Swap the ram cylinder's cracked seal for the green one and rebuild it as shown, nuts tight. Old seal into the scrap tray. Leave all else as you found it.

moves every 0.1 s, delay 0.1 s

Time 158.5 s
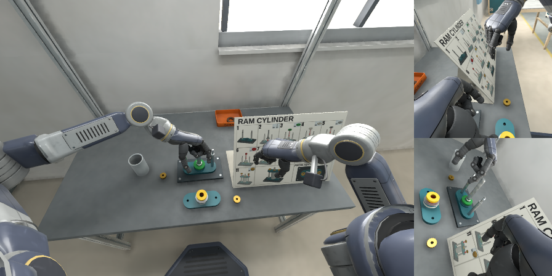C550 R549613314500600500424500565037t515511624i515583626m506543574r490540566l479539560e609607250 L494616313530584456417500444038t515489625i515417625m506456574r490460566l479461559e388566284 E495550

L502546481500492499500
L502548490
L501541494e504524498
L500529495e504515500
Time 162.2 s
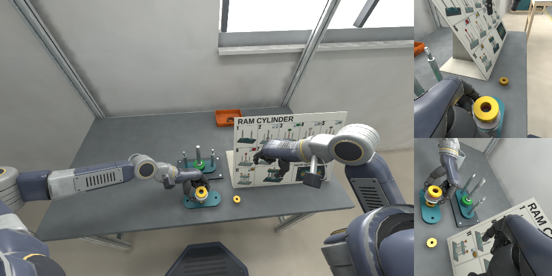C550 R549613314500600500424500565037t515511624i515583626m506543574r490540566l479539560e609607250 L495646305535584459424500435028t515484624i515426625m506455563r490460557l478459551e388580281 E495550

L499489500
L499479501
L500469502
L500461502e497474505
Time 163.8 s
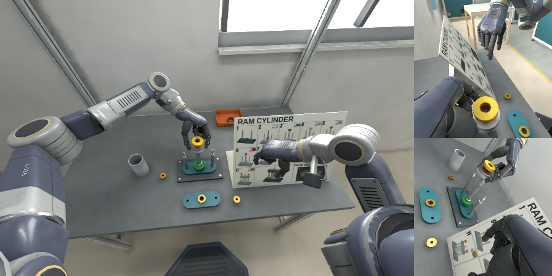C550 R549613314500600500424500565037t515511624i515583626m506543574r490540566l479539560e609607250 L493611338503584445400501495028t515484624i515426625m506455563r490458556l478458551e419568308 E495550

L497506504501503501500t500486498i502514497r500499500e510503503
Le504499502
hold
hold
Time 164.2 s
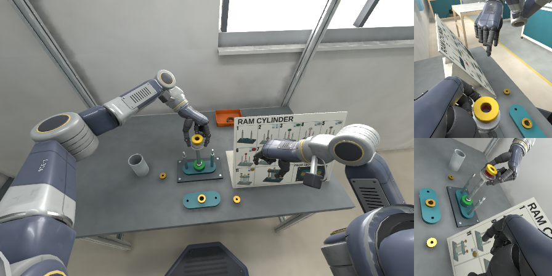C550 R549613314500600500424500565037t515511624i515583626m506543574r490540566l479539560e609606250 L493613340500584446400500500028t514484624i515426625m506455563r490457556l478458551e421568309 E495550

L500505499
L500510498
L500513498
L499514499
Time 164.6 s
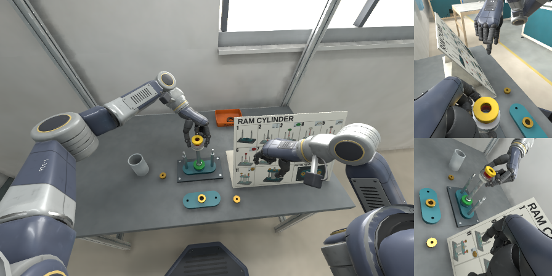C550 R549613314500600500424500565037t515511624i515583626m506543574r490540566l479539560e609606250 L493615340500584446400500500028t514484624i515426625m506455563r490457556l478458551e421569309 E495550

L499514499
L500514499
L500515499
L499518498
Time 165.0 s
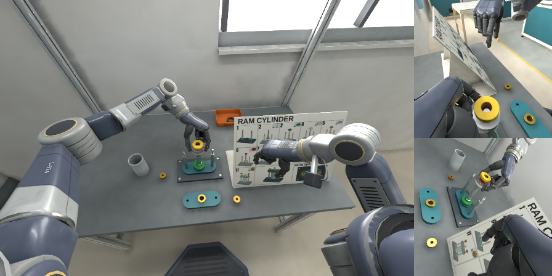C550 R549613314500600500424500565037t515511624i515583626m506543574r490540566l479539560e609606250 L493622340500584446400500500028t514484624i515426625m506455563r490457556l478458551e422573308 E495550

L499523499e506510499
L499528499e508510500
L499531499e509513499
L499530499e510514499
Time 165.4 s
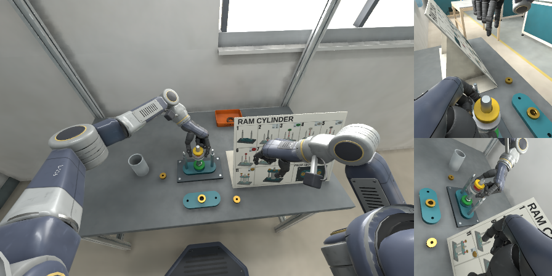C550 R549613314500600500424500565037t515511624i515583626m506543574r490540566l479539560e609607250 L493634340500584446400500500028t514484624i515426625m506455563r490457556l478458551e425579308 E495550

L499523499
L499515499
L499508498
L499502499t502486498
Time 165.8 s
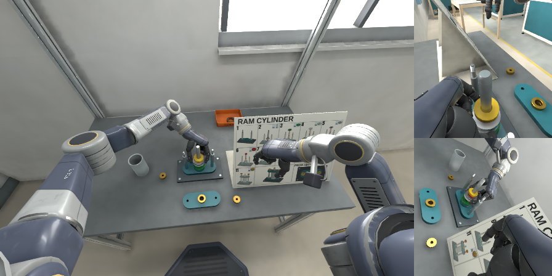C550 R549613314500600500424500565037t515511624i515583626m506543574r490540566l479539560e609607250 L492643340500584445400500500028t514484624i515426625m506455563r490457556l478458551e428582307 E495550

L499500499
L500500498
L500500499
L500500500
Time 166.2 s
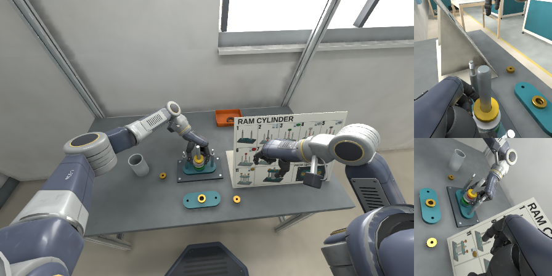C550 R549613314500600500424500565037t515511624i515583626m506543574r490540566l479539560e609607250 L493644340500584446400500500028t515484624i515426625m506455563r490457556l478458551e428583307 E495550

L500500499
L499501499
L499503499
L499505499
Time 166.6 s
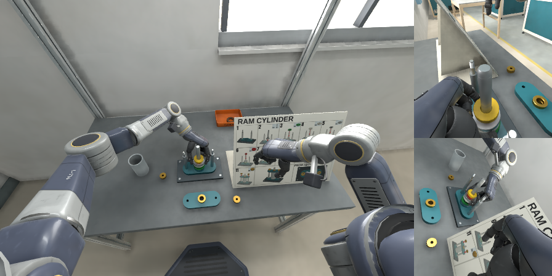C550 R549613314500600500424500565037t515511624i515583626m506543574r490540566l479539560e609607250 L493645340500584446400500500028t515484624i515426625m506455563r490457556l478458551e429584307 E495550

L499504499
hold
hold
L499501498
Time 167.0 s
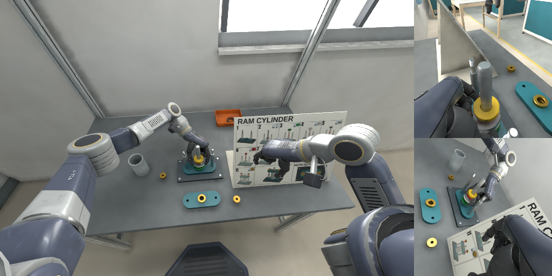C550 R549613314500600500424500565037t515511624i515583626m506543574r490540566l479539560e609607250 L493646340500584446400500500028t517484624i515426625m506455563r490457556l478458551e429584307 E495550

L499500498t499490499i501509499
Lt499496500i500503500
Lt500501500i500499500
Lt500502500i500498500
Lt500503500i500497500
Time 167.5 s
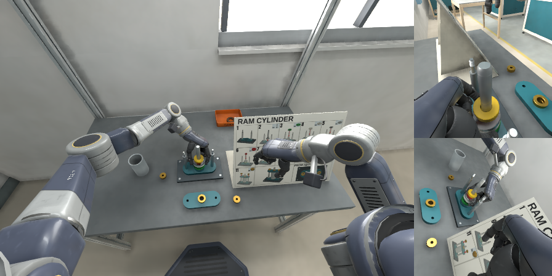C550 R549613314500600500424500565037t515511624i515583626m506543574r490540566l479539560e609607250 L493646340500584446400500500031t516485624i515425625m506455563r490457556l478458551e429584307 E495550

Lt500504500i500496500
L499499499t500502500i500495500m500501505r500502504l500501504
Lt499501500m500501506r500501503l500501503
Lm500500506r500502507l501502505
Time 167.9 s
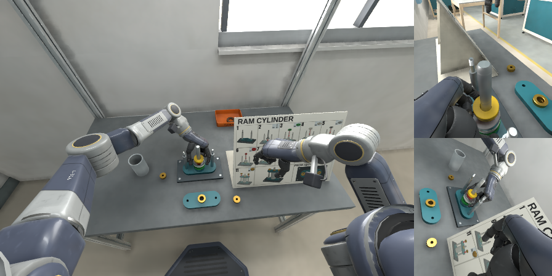C550 R549613314500600500424500565037t515511624i515583626m506543574r490540566l479539560e609607250 L493646340500584446400500500036t516489624i515420625m506456566r490458558l478459553e429584307 E495550

L499496499m500500506l500500503
L499494499m500500505r500500504l500500503
Lr500500502l500500502
Lt500499500m500500502r500500502
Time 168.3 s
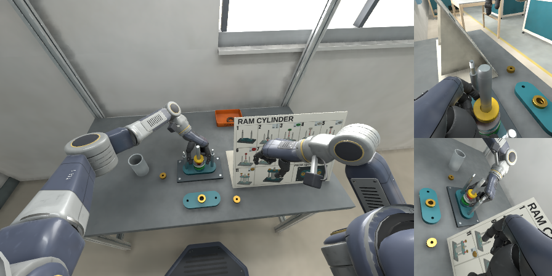C550 R549613314500600500424500565037t515511624i515583626m506543574r490540566l479539560e609607250 L493644340500584446400500500037t515489624i515419625m506456573r490459564l478460557e428583307 E495550

Ll500500501
Ll500500501
hold
L499499499
L498499500t500496500i500504500l501501501
Lt500488500i500512500
Li500512500
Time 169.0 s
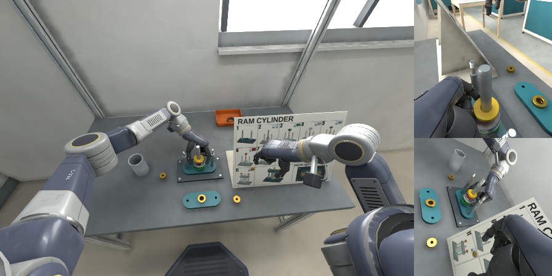C550 R549613314500600500424500565037t515511624i515583626m506543574r490540566l479539560e609607250 L492644340500584446400500500035t515487624i515420625m506456574r490460566l478460559e428583307 E495550

Lt500493500i500501500
Lt500497499i501504499m500500499l500500499
Lt500493498i501510498m500500497r500500497l500500497
Ll501500497
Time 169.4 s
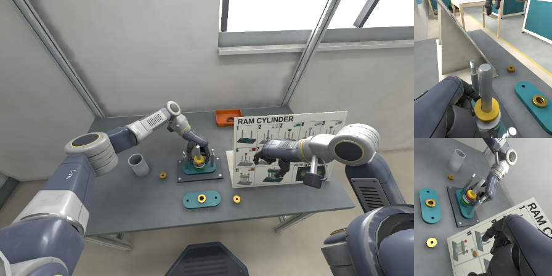C550 R549613314500600500424500565037t515511624i515583626m506543574r490540566l479539560e609607250 L492644340500584446400500500028t515482625i515423626m506456574r490460566l479461559e428583307 E495550

Lt500492499i501511499m500500497r500500497
Lm500500497r500500497l501499498
Lm500500497l500500498
L500498498m500500497r500500497l500500498
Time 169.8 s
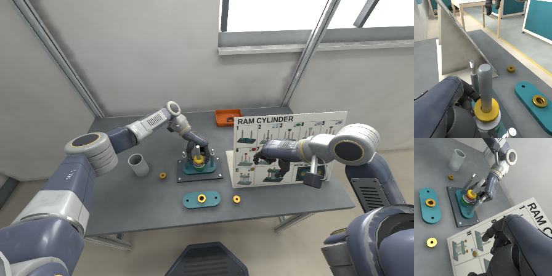C550 R549613314500600500424500565037t515511624i515583626m506543574r490540566l479539560e609607250 L492644340500584446400500500028t515483624i515424626m506456570r490460561l479460555e428583307 E495550

Lm500500497r500500497l500500498
L500499497
L500500497t502490499i501509498m500500497r499499498l500499498
hold
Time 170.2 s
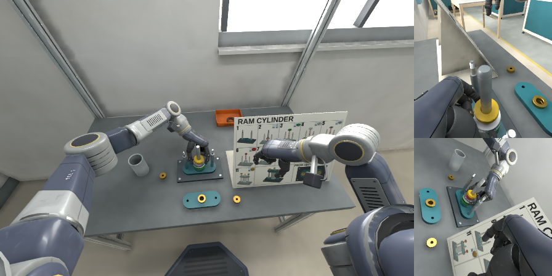C550 R549613314500600500424500565037t515511624i515583626m506543574r490540566l479539560e609607250 L493644340500584446400500500028t514483624i515425626m506456566r491460559l479461553e428583307 E495550

L500501499
Lt502491499m500499498r500499499l500499499
hold
L499500498
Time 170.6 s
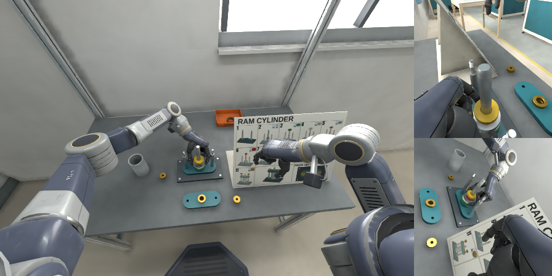C550 R549613314500600500424500565037t515511624i515583626m506543574r490540566l479539560e609607250 L493645340500584446400500500028t515483624i515425625m507455563r490459557l478459552e428584307 E495550

Lr500499499l500499499
L498501499
L499501500
hold
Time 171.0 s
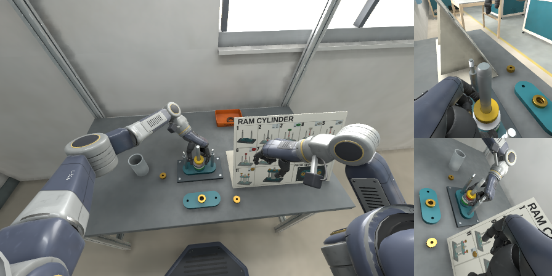C550 R549613314500600500424500565037t515511624i515583626m506543574r490540566l479539560e609607250 L492645340500584446400500500028t516483624i515425625m507455563r490458556l478458551e428584307 E495550

L500500499
L500501498t499490499r500499500
hold
L499501499
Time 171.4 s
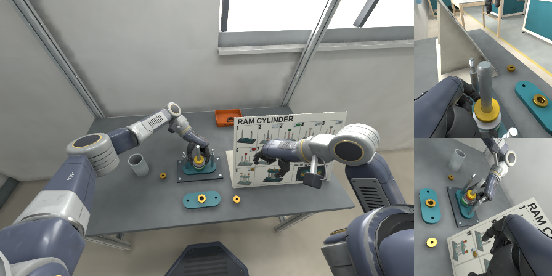C550 R549613314500600500424500565037t515511624i515583626m506543574r490540566l479539560e609607250 L493646340500584446400500500028t516483625i515425625m507455563r490457556l478458551e429584307 E495550

hold
L499501499
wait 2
L499501498t499495500i500504500
Lt500499500i500501500
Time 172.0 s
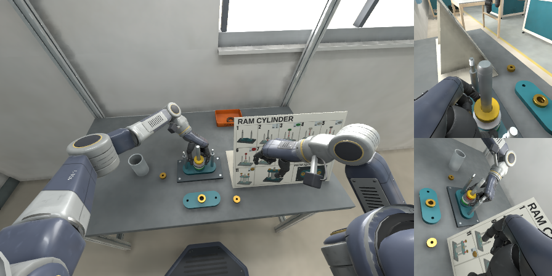C550 R549613314500600500424500565037t515511624i515583626m506543574r490540566l479539560e609607250 L493646340500584446400500500028t516483625i515425625m507455563r490457556l478458551e429584307 E495550

Lt500501500i500499500
Lt500503500i500497500
Lt500504500i500496500
L500500499
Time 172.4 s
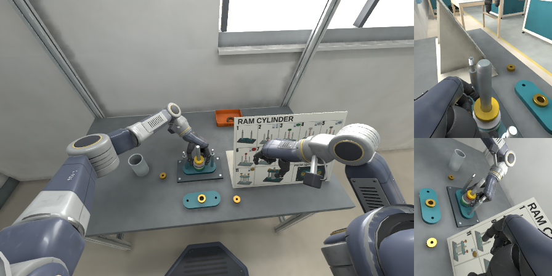C550 R549613314500600500424500565037t515511624i515583626m506543574r490540566l479539560e609607250 L492646340500584446400500500031t516485625i515423625m507455563r490457556l478458551e429584307 E495550

Lm500501504r500502503l500502503
Lt499501500i500499500m500501506r500501503
Lt499500500m500500506r500502507l501502506
Lm500500506r500501505l501500504
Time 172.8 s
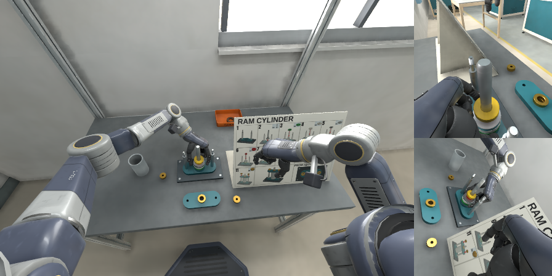C550 R549613314500600500424500565037t515511624i515583626m506543574r490540566l479539560e609607250 L493646340500584446400500500035t516488625i515420625m507456566r490458558l478460553e429584307 E495550

Lm500500505r500500504l501500502
Lm500500504r500500502l500500502
L499494499m500500502r500500502
L499486499l500500502
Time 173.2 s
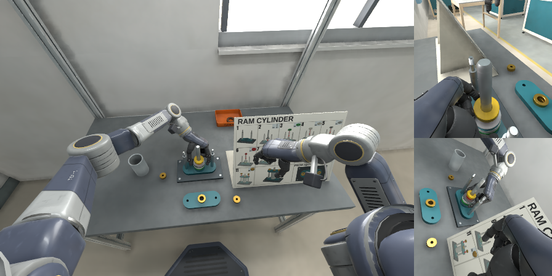C550 R549613314500600500424500565037t515511624i515583626m506543574r490540566l479539560e609607250 L493646340500584446400500500035t515488625i515419625m507456573r490459564l479460557e429584307 E495550

L499479498t500495500i500504500r500501501l500501502e493489502
L499476498e493486503
L499479499i500505500
L499485499t500496500i500505500
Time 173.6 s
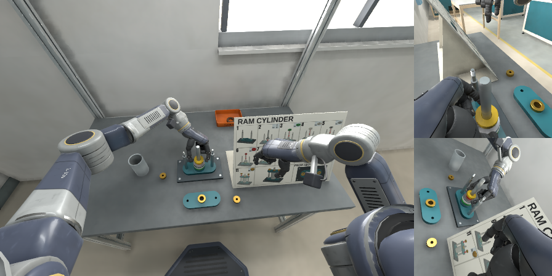C550 R549613314500600500424500565037t515511624i515583626m506543574r490540566l479539560e609607250 L493639340500584446400500500030t515485625i515422625m506456574r490460566l478461560e426580307 E495550

L499492499t500496500
Lt500498500
L500499498t500489498i501511498m500500499r500500499l501499498
Lt500496499i500504499m499500500r499500500l501500500
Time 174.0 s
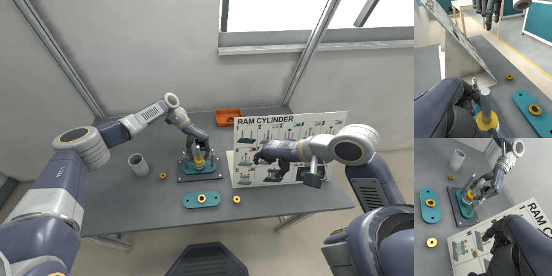C550 R549613314500600500424500565037t515511624i515583626m506543574r490540566l479539560e609607250 L492635340500584446400500500024t516481625i515427625m507456574r490460566l478461560e425579308 E495550

Lt500488498i501510498m500500498r500499499l500500499
Lt499498501i499501501m500500501r500500501l500500501
hold
Lt500502501i499497501
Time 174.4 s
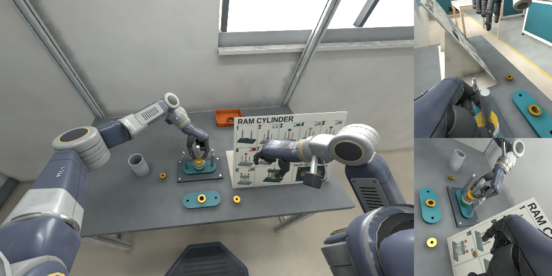C550 R549613314500600500424500565037t515511624i515583626m506543574r490540566l479539560e609607250 L493635340500584446400500500009t515470623i516436624m506456573r490460565l479461559e425579308 E495550

Lt501488497i501511497m500500499r500500499l500500499
L499500499t500498500i500502500m500500501r500499500l501500500
L499502499t501491498i501507498m500500499r500500499l500500499
L500504499t499503501i499496502m500500501r500500501l500500501
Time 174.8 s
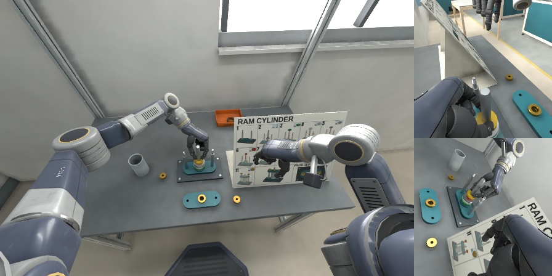C550 R549613314500600500424500565037t515511624i515583626m506543574r490540566l479539560e609607250 L493635340500584446400500500005t516468624i516439624m506456574r490460566l479461559e425579308 E495550

L500506499
L500508498t498505501
L499511498i499495501
L499514498i499493501
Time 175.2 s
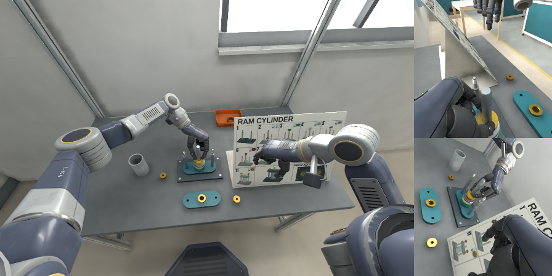C550 R549613314500600500424500565037t515511624i515583626m506543574r490540566l479539560e609607250 L493636341501584446400500500006t518470624i516440625m506456574r490460566l479461560e426579308 E495550

L498514498t496504500
L498515497t495504501i498491502
Lt493504501i497491502
Li497490502
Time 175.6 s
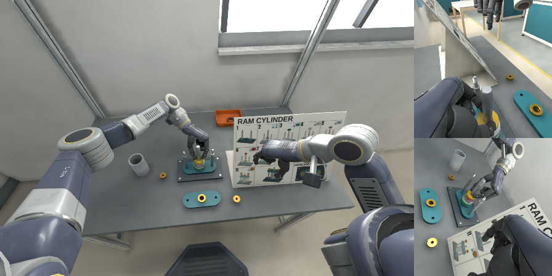C550 R549613315500600500424500565037t515511624i515583626m506543574r490540566l479539560e609607251 L493636341501584445400501500007t519470624i516440624m506456575r490460566l479461560e427580309 E495550

Lt492504501i497489502
Lt491505500i497488502
L499514497t490505500i496488502
L499509497t489505501i496487503
L498504497t493503501i498491502
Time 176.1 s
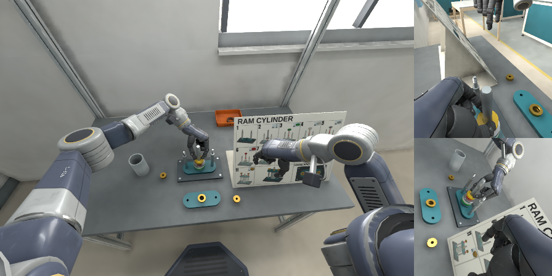C550 R549613315500600500424500565037t515511624i515583626m506543574r490540566l479539560e609607251 L493636341501584445400501500007t518470624i516440624m506456575r490460566l479461560e427580309 E495550

L499501498t497495499i500501500m500500498r500500498l500500498
L499499498t499493498i501506498l501500498
L499498498t499498499i501502499
Lt499509501i500490501m499500500r500500501l500500501
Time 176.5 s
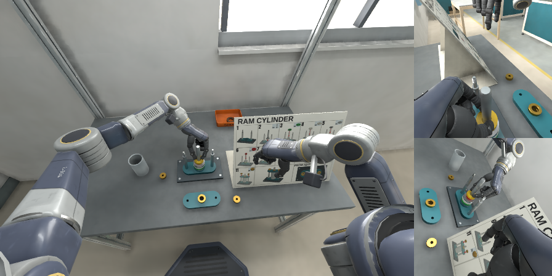C550 R549613314500600500424500565037t515511624i515583626m506543574r490540566l479539560e609607250 L493635340500584446400500500005t516468624i516440624m507456573r490460565l479461558e425579308 E495550

Lt499515501i499484501m500500501
Lt500514501i499486501
Lt500508500m500500501
hold
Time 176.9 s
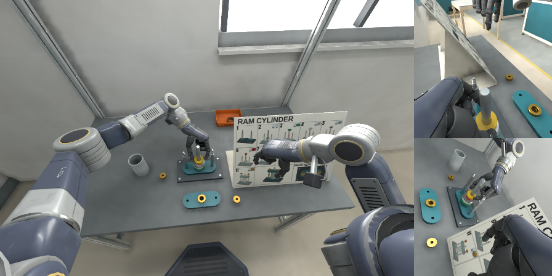C550 R549613314500600500424500565037t515511624i515583626m506543574r490540566l479539560e609607250 L493635340500584446400500500027t515482625i515424625m506456574r490460566l478461559e425579308 E495550

hold
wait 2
L499500499t500503500i500497500
L499505499t500506500i500494500
L500511499
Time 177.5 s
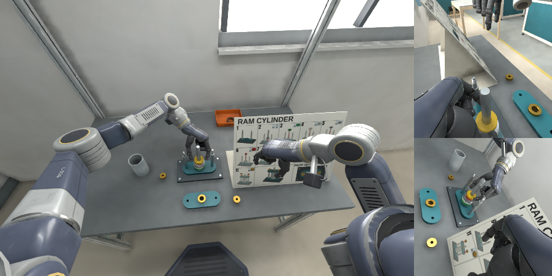C550 R549613314500600500424500565037t515511624i515583626m506543574r490540566l479539560e609607250 L492635340500584446400500500031t515485625i515421626m506456574r490460566l478461559e425579308 E495550

L500515499e507504501
L499517499
L499516499
L500514499
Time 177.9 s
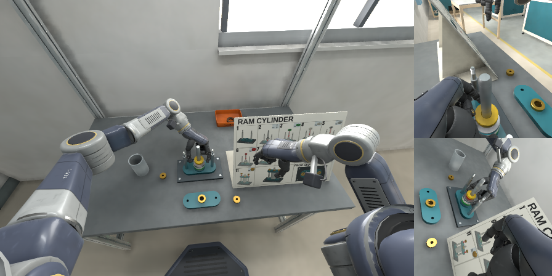C550 R549613314500600500424500565037t515511624i515583626m506543574r490540566l479539560e609607250 L492642340500584446400500500037t515489625i515418626m506456574r490460566l478461559e427582307 E495550

L500510499
L499507499
hold
L500501498
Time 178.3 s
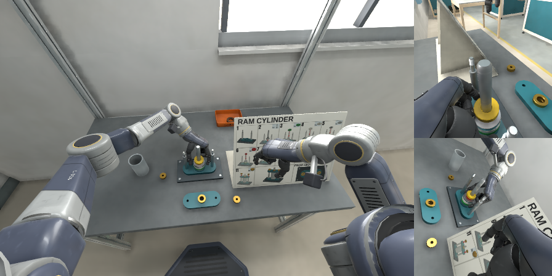C550 R549613314500600500424500565037t515511624i515583626m506543574r490540566l479539560e609607250 L493646340500584446400500500037t515489625i515418626m506456574r490460566l478461559e429584307 E495550

Lt500494500i500504500
Lt500487500i500512500
Lt500487500i500512500
L499499499t501500500
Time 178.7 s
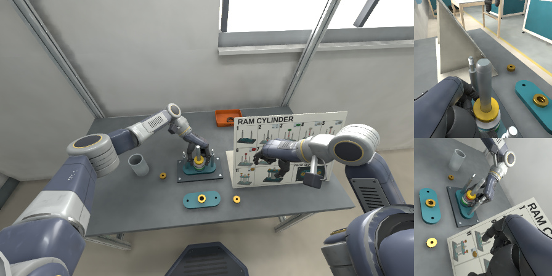C550 R549613314500600500424500565037t515511624i515583626m506543574r490540566l479539560e609607250 L493647340500584446400500500028t515483625i515424626m506456574r490460566l478461559e429584307 E495550

Lt501495499i501506499m500500499
Lt501488497i501511497m500500497r500500497l501500497
Lt501482497i502514497
L499498499m500500497r500500497
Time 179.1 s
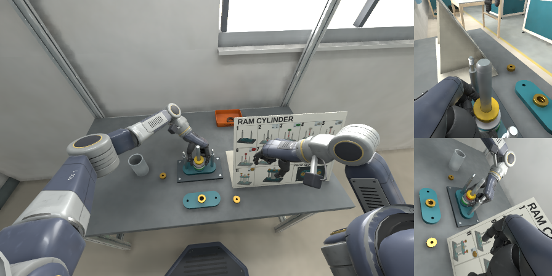C550 R549613314500600500424500565037t515511624i515583626m506543574r490540566l479539560e609607250 L493647340500584446400500500027t515483624i515425625m506456572r490460564l479461558e429584307 E495550

L499496499t501483497i502516497m500500497r500500497l501499498
L500495499i501517497m500500497l501499498
L500495499m500500497r500500497l500500498
Lm500500497r500500497l500500498
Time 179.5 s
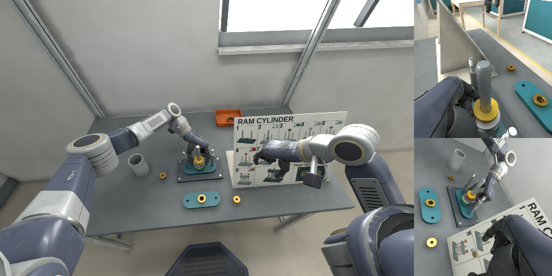C550 R549613314500600500424500565037t515511624i515583626m506543574r490540566l479539560e609607250 L493646340500584446400500500027t514482624i515425626m506456568r490460561l479460555e428584307 E495550

hold
Lt503483497m500500497r500499498l500499498
hold
hold
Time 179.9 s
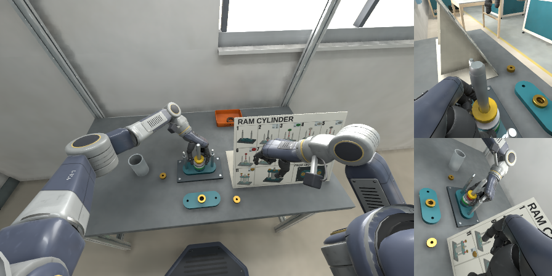C550 R549613314500600500424500565037t515511624i515583626m506543574r490540566l479539560e609607250 L493646340500584446400500500027t514482624i514425626m506456565r491459558l479460552e428584307 E495550

L499501499m500499498r499499499l500499499
L499503499t502487498i502513498m500499499
Lt501496500i501504500r500500499
Lt500501500i500499500m500501501r501501501l500501501
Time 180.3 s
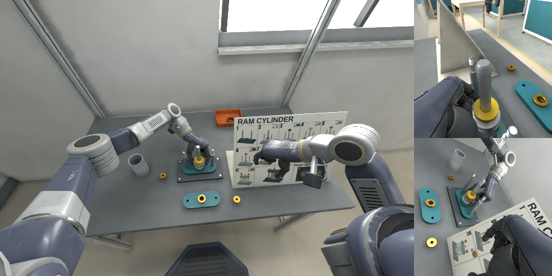C550 R549613314500600500424500565037t515511624i515583626m506543574r490540566l479539560e609607250 L493646340500584446400500500028t515482624i515425626m506455563r490459557l478459551e429584307 E495550

Lt499502500i499498500
Lt500503500i500497500
Lt500504500i500496500
Lt500505500i500494500m500500505r500501502l500500502
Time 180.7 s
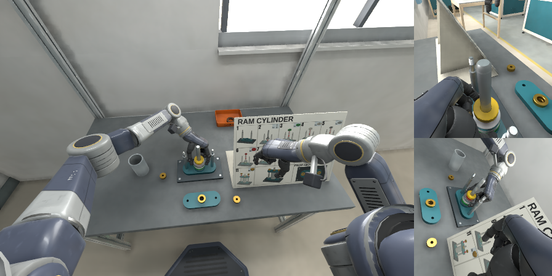C550 R549613314500600500424500565037t515511624i515583626m506543574r490540566l479539560e609607250 L493646340500584446400500500032t514485625i514421626m506456564r491460558l478460552e429584307 E495550

Li500496500m500500506r499499504
L500500498t501502500m500501507r499499505l501501505
Lt501500500i501500500m500500505r500501503
L499498499m500500504r500501503l501501504
